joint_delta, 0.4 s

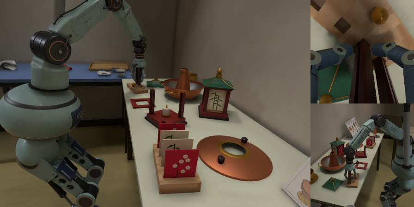R joints -51 43 85 -10 46 -69, 336 452 63, 1 0 -100, -60 80 -1, 30, tips 0 -23 146, 20 11 146, -20 12 146. Torso joints 247. Base. Camera 336 -851 411, 9 92 -37, 100 -7 5

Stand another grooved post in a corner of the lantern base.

R500500501500498501492t500504500i496498500m503498500 B500500500
